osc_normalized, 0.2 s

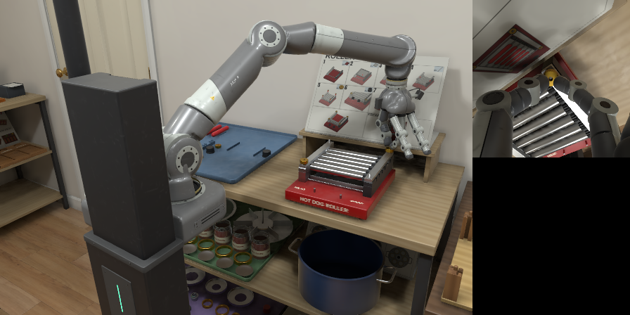R 658 -354 138, 6 1 -100, -58 -82 -4, 5, tips 0 -15 176, 30 125 157, 0 13 178, -30 125 157. Base. Camera -592 -725 620, 72 58 -39, 61 -79 -5

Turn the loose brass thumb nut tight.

[0.002, 0.000, 0.001, -0.041, -0.003, 0.631, 0.93, 0.000, 0.000, 0.000, 0.000, 0.000, 0.000, 0.000, 0.000, 0.000, 0.000, 0.000, 0.000, 0.000, 0.000, 0.000]
